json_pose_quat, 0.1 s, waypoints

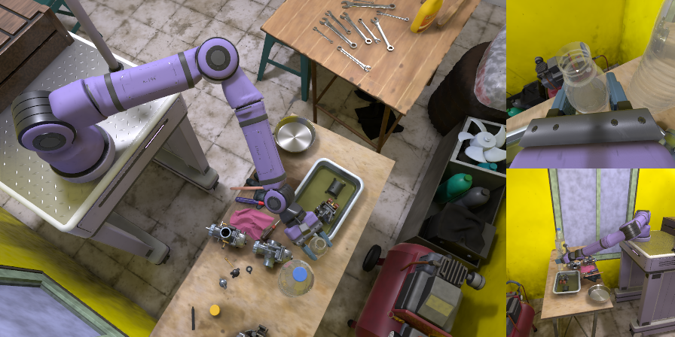R 986 52 124, 89 -33 -31, -34 -94 0, 49. Camera 939 -145 1099, -24 30 -92, 86 51 -5
{"arm": {"position": [0.986, 0.052, 0.124], "rotation": [0.101, 0.795, -0.142, 0.580], "gripper": 0.049}}

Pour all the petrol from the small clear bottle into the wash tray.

{"arm": {"position": [0.972, 0.100, 0.176], "rotation": [0.058, 0.800, -0.126, 0.584], "gripper": 0.046}}
